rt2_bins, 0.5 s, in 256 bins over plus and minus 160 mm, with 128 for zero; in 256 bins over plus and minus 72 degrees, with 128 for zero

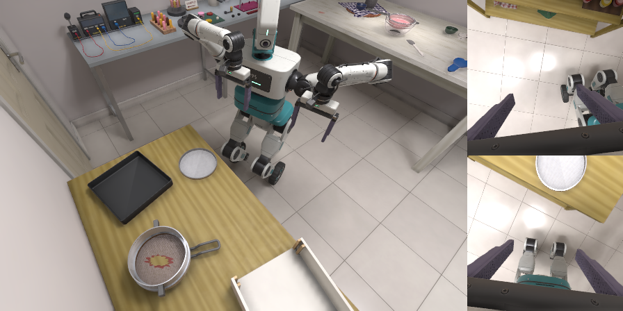R 371 34 1059, 0 0 -100, 0 -100 0, 128. L 304 370 1016, 0 0 -100, 0 -100 0, 128. Base. Camera 1052 488 1708, -52 -34 -78, -56 83 2

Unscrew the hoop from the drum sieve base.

0 128 128 128 128 128 128 0 128 128 128 128 128 128 0 128 128 159
